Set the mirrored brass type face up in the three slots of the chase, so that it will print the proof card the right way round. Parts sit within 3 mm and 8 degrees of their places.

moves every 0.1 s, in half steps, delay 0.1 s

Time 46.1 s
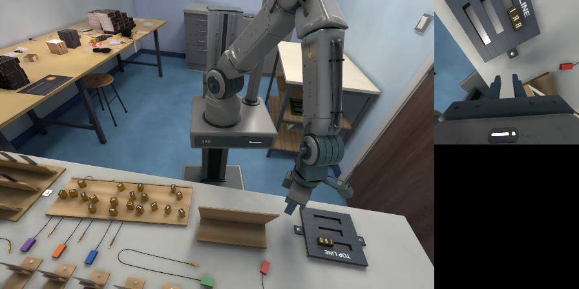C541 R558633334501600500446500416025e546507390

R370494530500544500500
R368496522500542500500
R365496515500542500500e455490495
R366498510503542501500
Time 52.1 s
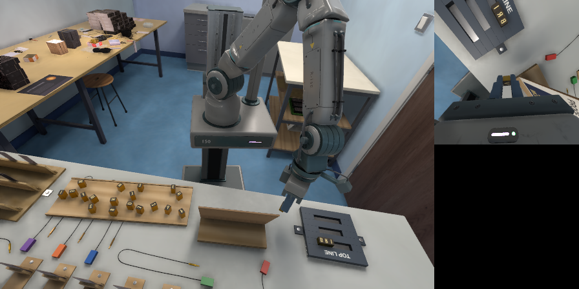C541 R559629329493599489447487416016e550506395

R617508438496458500500
R608510436496460500500
R588510442496466500500
R571510451496474500500
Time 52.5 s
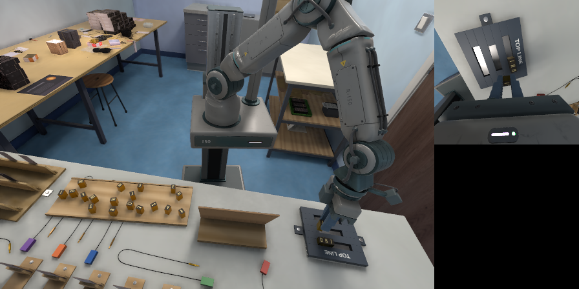C541 R580630318496599486470485406016e559515389

R547510467496482500500
R528508480497488499500
R511504491
R502500495
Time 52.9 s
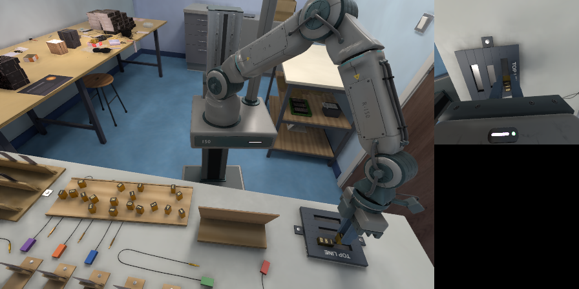C541 R591633311498599483485483403016e563521384

hold
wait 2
R500512500
R500524500
R498528501
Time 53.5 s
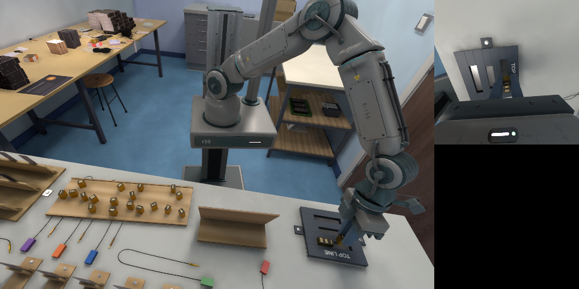C541 R591633310498599483485483403016e563522383

R496520502
R497512503
R498506505
R497506503508500499500
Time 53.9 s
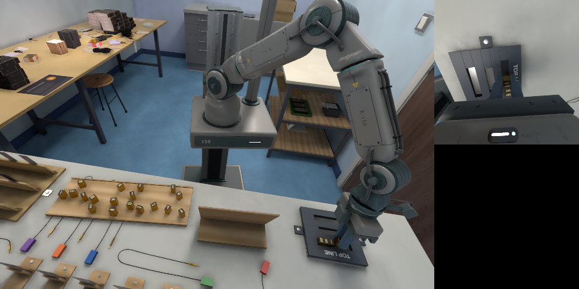C541 R591638311498599483485483403016e564524382

R496506502518500497500
R496512500524500496500
R495516498523500497500
R497512499514500498500
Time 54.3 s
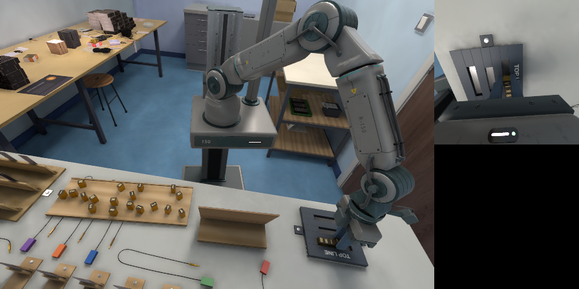C541 R591639311500600493485493401016e561526377

R496508500508500499500
hold
hold
R498502501501500502510
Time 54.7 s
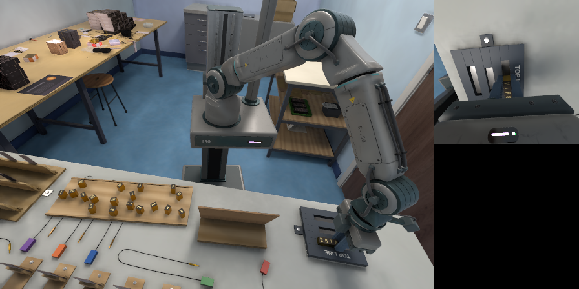C541 R591641310501600500485500401016e560529373

R498500501501500502505
R500496500500500500500
R500496500
hold
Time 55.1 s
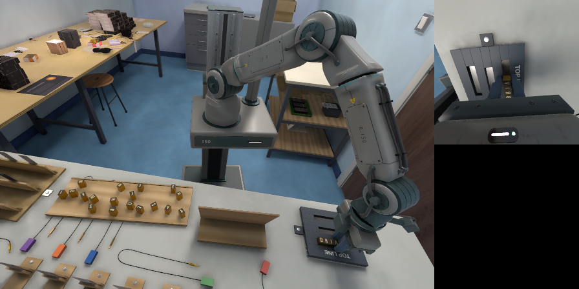C541 R590641311500600500485500401021e560529374

hold
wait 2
R500486500
R499474503e501486513
R489472511500504500500
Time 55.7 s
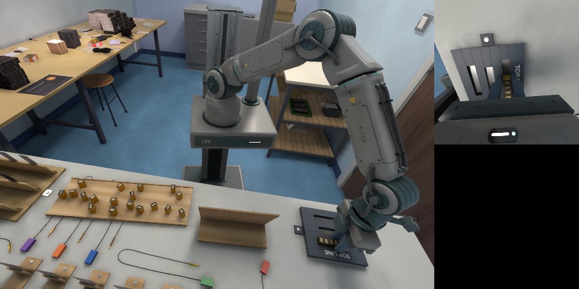C541 R590640311500600500485500401021e560528374

R477482523500512500500
R453488543500522500500
R428486562500532500500
R408486575500538500500
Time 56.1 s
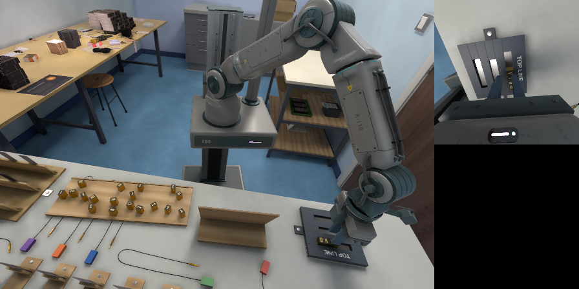C541 R586636315501600500477500403021e558522378

R393488575500544500500
R383490568500544500500
R376490560500546500500
R374492550503546501500e453462528
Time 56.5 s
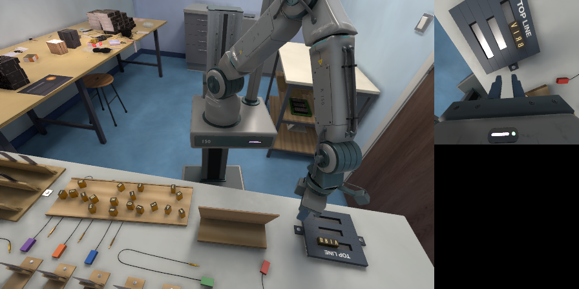C541 R565633330501600499450500413021e549510387

R370494541503546501500e455472521
R367496529501544502500e453478511
R363496520500544500500e449482502
R364496511500544500500
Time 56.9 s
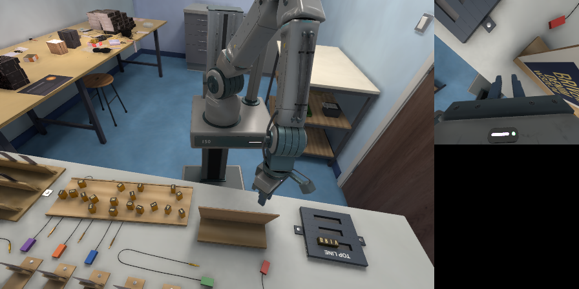C541 R539632338500600499426500433021e539503392

R363498505501546502500
R362498497501546502500
R362500492500544500500
R362502486500544500500
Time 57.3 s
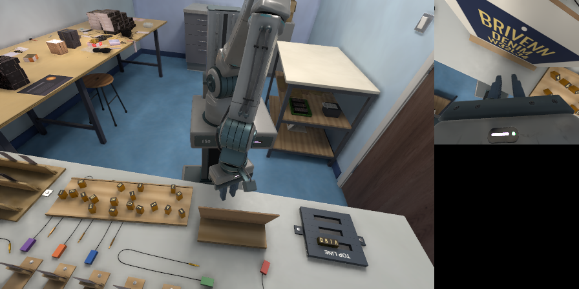C541 R512631339500600499408500460021e528502389

R363502483501544502500
R364504481501546502500e460528450
R367506477500544500500e457534449
R369508477500544500500
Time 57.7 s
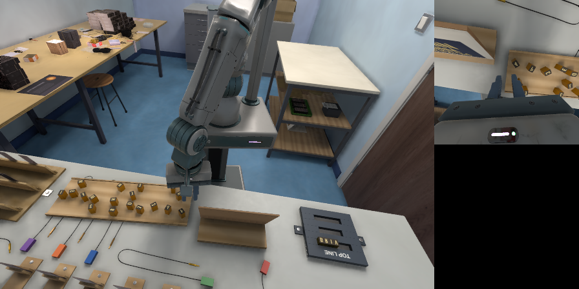C541 R488631337500600500401500486021e518505381

R376508478500542500500
R395508481501536502500
R416508485501528502500
R443508489500518500500
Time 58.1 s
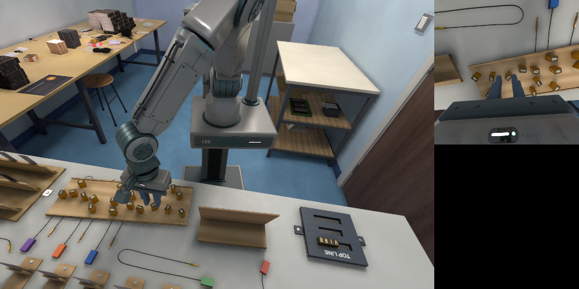C541 R460633332500600500402500519021e509513371

R465508495498512501500
R484506498498506501500
hold
hold
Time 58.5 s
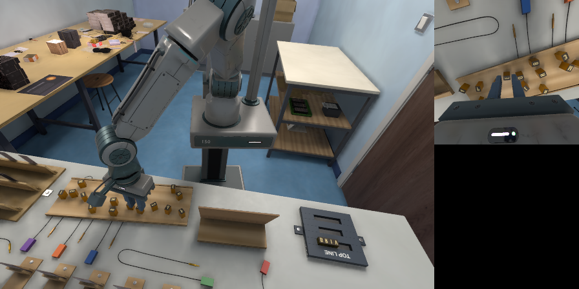C541 R452635330500600500404500529021e504517368

hold
hold
R500508500
R500516500500502500500
R500522500
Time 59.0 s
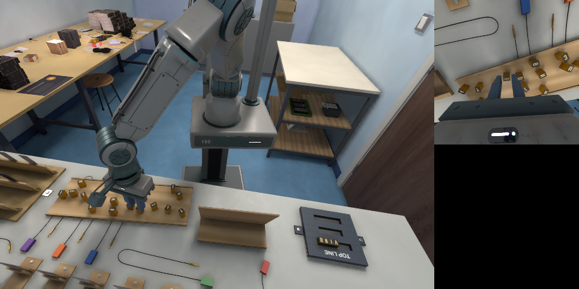C541 R452636330500600500404500529021e504517368

R500522500
R501518502
R500512500
R500506500
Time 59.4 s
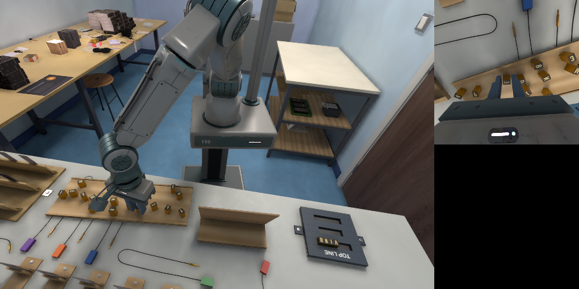C541 R452640330500600500404500530021e503519366

hold
hold
R500500500500500500479
hold
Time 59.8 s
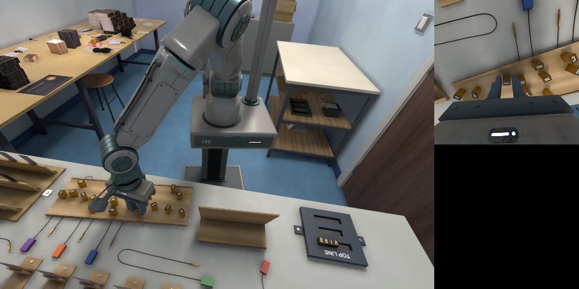C541 R452640330500600500404500530021e502519365

hold
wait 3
R500488500
R500476500
R500462500
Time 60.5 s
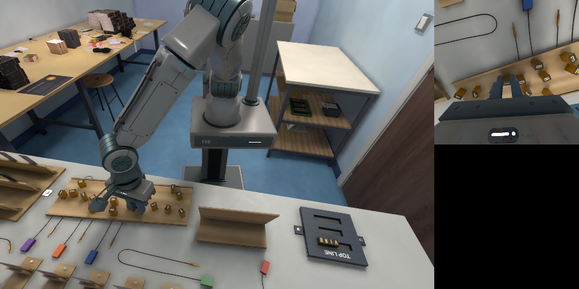C541 R452639330500600500404500530016e503519366

R503456501e520480516
R514464503500494500500
R533478506501488502500
R563488511501478502500
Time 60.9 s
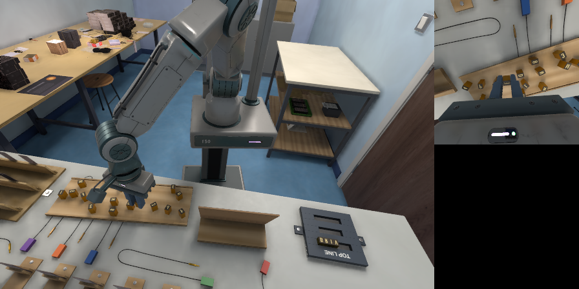C541 R453632330500600499404500527016e506515369

R595488515502470504500
R620488517502460504500
R631488519502456504500
R635492517502456504500
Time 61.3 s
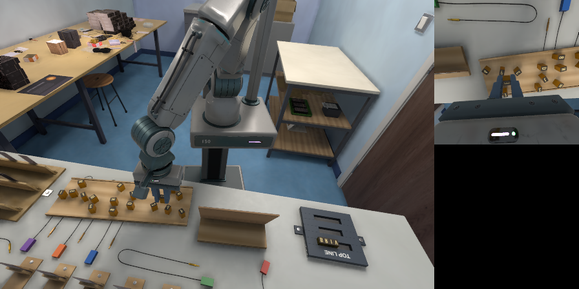C541 R473629333497600500400497505016e515509376

R637494517500456504500
R638496514500454504500e560480551
R636496510500454504500e558486545
R639498505499454503500e556490540
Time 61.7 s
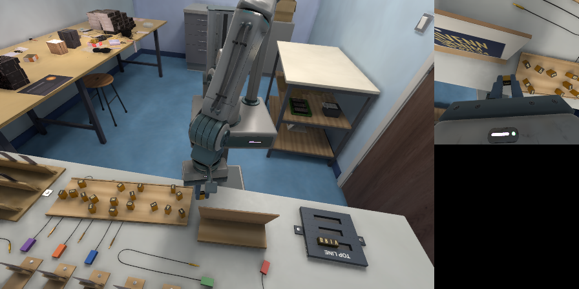C541 R497628336494600498403494477016e526503387

R638498499499456503500
R638498494499456503500
R639500490497454503500
R638502482497454503500
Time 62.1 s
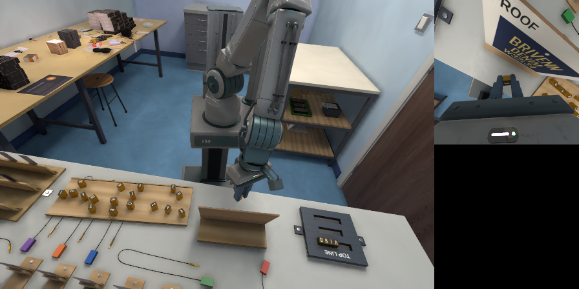C541 R524628337493600496415491448016e537502394

R637502475496454502500
R635504465496456502500
R633504460496456502500
R630506453496454502500e558538484
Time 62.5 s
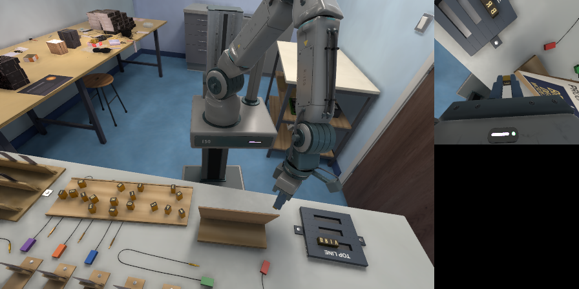C541 R555629331493599491438488422016e548505395

R627508445496454502500e556544479
R620510439494456502500
R611510434494458500500
R591510438496464500500
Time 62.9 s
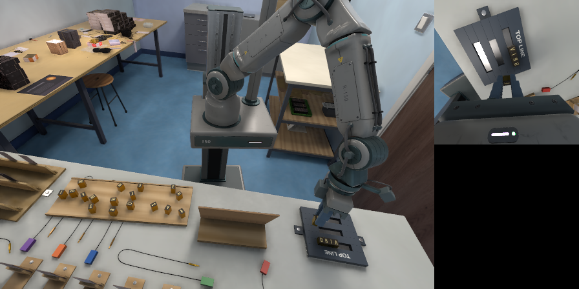C541 R580630320494599486466485407016e559514391

R571510447497472499500
R546508464497480499500
R528506478497488499500
R511504489
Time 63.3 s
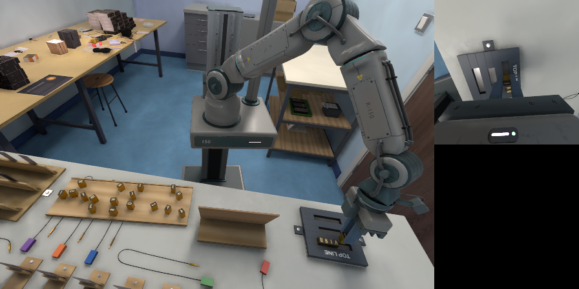C541 R594632311497599483484483403016e564522384

hold
R500500500500500500500
hold
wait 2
R498512501
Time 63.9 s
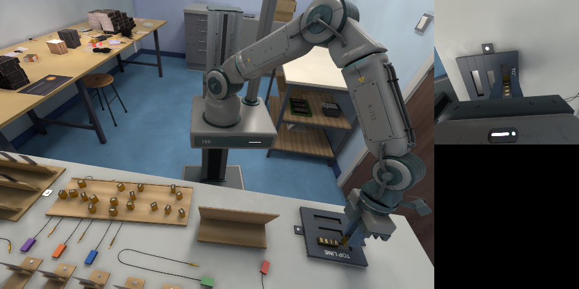C541 R595633310498599483485483403016e564523383

R498524501
R496528502
R498520501
R498512505
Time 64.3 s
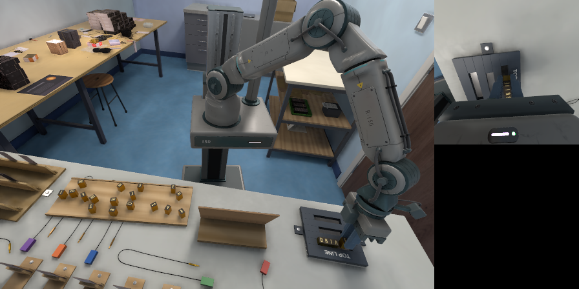C541 R594636310498599483485483403016e565525382

R499506507502500499500
R498504505510498498500
R496508502518500497500
R494514500524500496500
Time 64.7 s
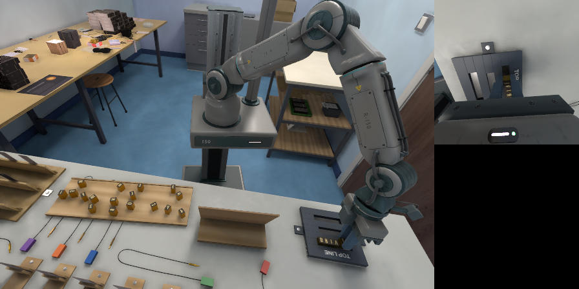C541 R594638310498599484485484402016e565525381

R496514500523500497500
R496510500516500498500
R496508500
R496504502503500501500
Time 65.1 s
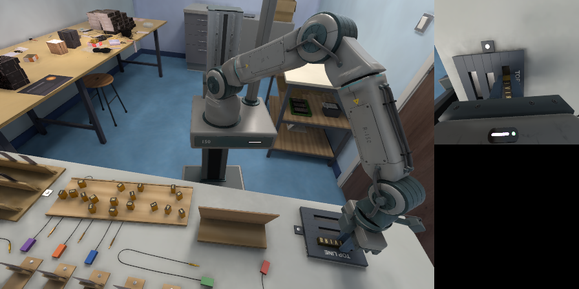C541 R593640310501600499485499401016e561530374

hold
hold
R498502501500500500510
R498500501500500500509
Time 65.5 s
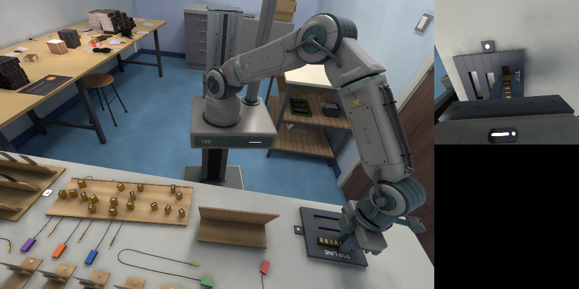C541 R593641310501600500485500401016e561530373

hold
R500498500
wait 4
R500484500
R498470501
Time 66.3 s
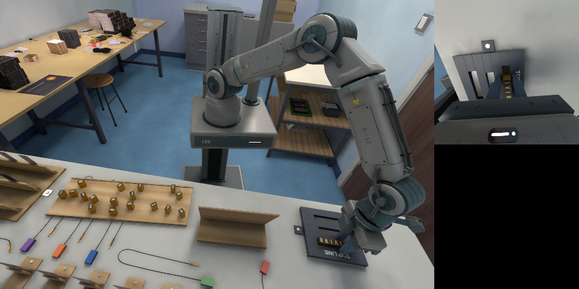C541 R593641310501600500485500401025e561530373

R489470509500502500500
R474480520500506500500
R446486538500510500500
R421484555500514500500e468442537
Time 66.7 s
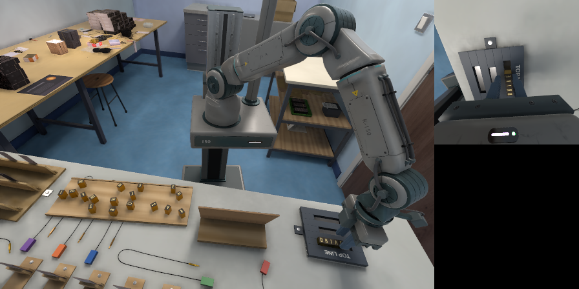C541 R591636312500600500483500401025e559526376

R396484567502518499500e458436544
R384486570503520501500e450438542
R376490567501522502500
R374490561501522502500
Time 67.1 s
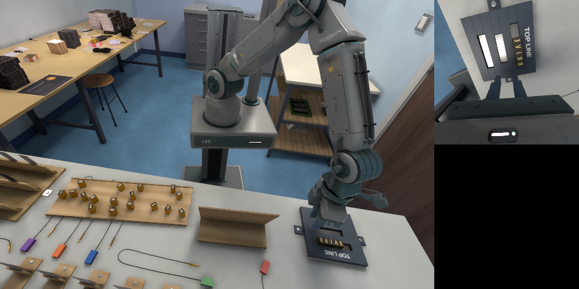C541 R572633324501600500472500404025e551514384

R372492557500522500500
R369494550500522500500
R367496545500522500500
R365498541503520501500
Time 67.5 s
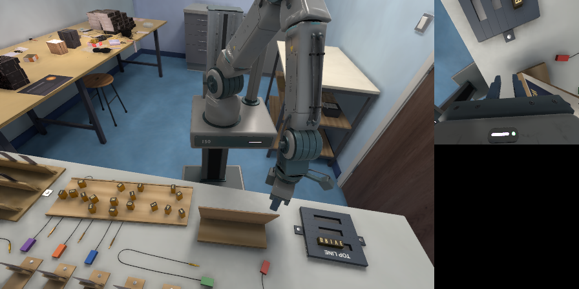C541 R550631334501600499459500409025e538504390

R363500535503520501500
R361502530501520502500e449488502
R360502522501522502500
R362504516501522502500
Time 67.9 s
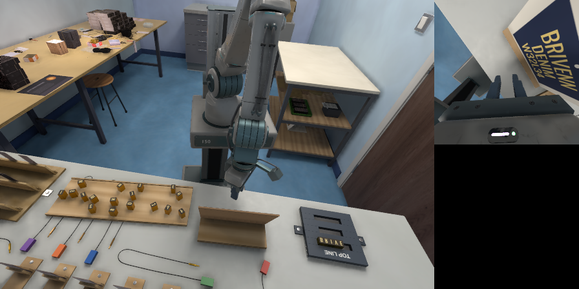C541 R519631343501600500445500417025e525500392

R364508511500520500500
R369510507500520500500
R389510503501518502500
R411510500501514502500
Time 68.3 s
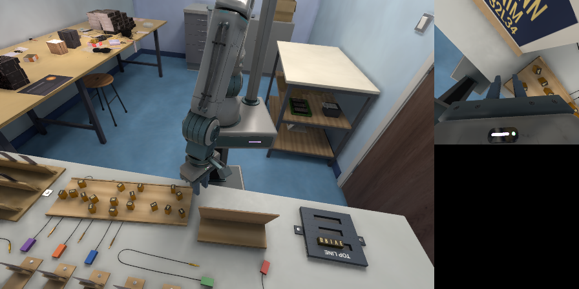C541 R492633345501600500433500426025e514501389

R441510499
R462508498500506500500
R484504498
R496502500
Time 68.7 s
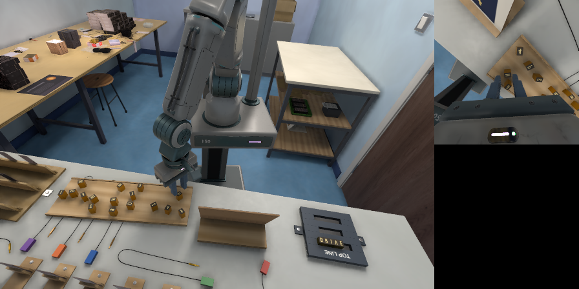C541 R479634345501600500428501430025e507503385

hold
hold
hold
R501510502
R499518503
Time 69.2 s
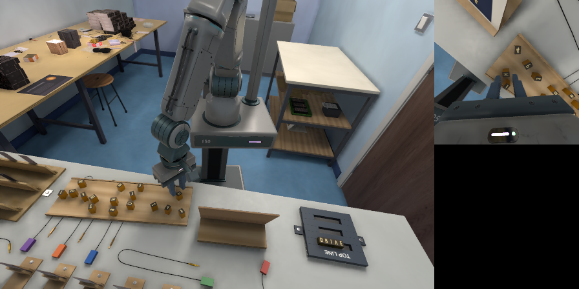C541 R478635345500600500428500431025e507503384

R499524503
R500520500e500512485
R503518501e503510486
R500512500
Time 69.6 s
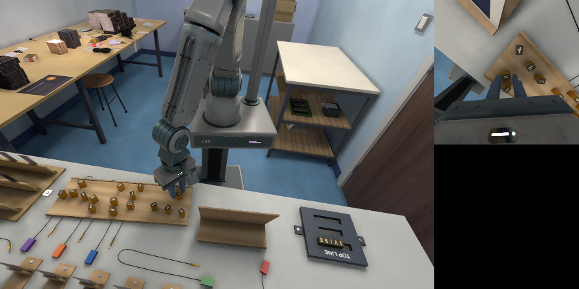C541 R478639346500600500428500431025e506505382

hold
hold
hold
R500500500500500500475
hold
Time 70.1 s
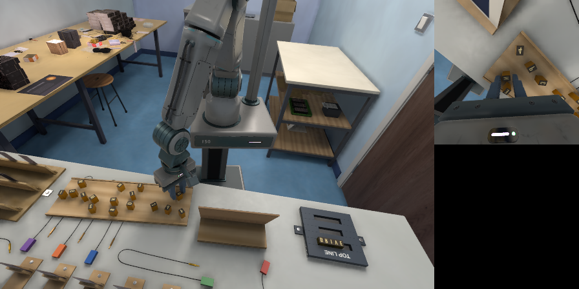C541 R478640346500600500428500431025e506506380

hold
hold
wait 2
R500490500
R500478500
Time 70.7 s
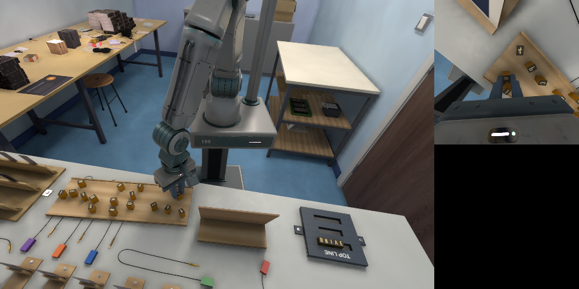C541 R478640346500600500428500431016e506506380

R500462500
R502454499
R514462498500508500500
R533478497500520500500
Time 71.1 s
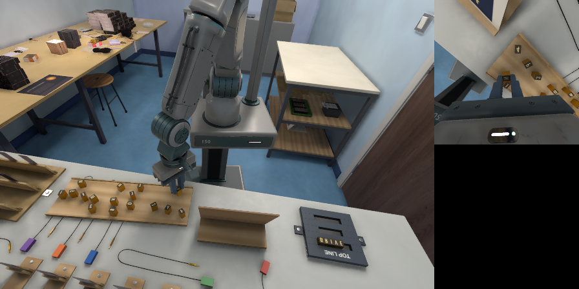C541 R478634345500600500428500431016e508503385

R568486491502538499500
R600486486503556497500
R627488482502570495500
R638490477501578493500
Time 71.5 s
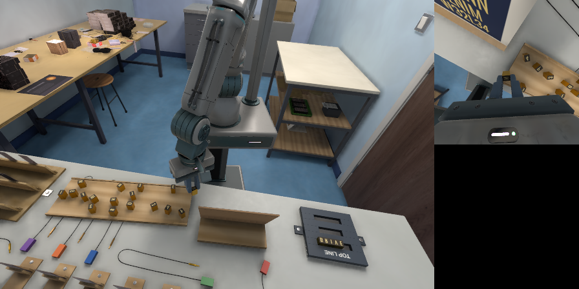C541 R493630344501600501410502456016e516501389

R643492473501582493500e579504513
R643494469500582494500e581508512
R642496467500582494500e581514512
R639498464499582492500e579518513
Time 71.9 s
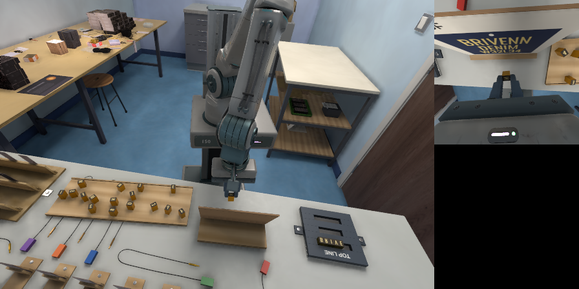C541 R518628339505600500400505503016e532501392

R639498460497582493500
R638500458496582495500
R638500456496582495500
R636502452495580493500
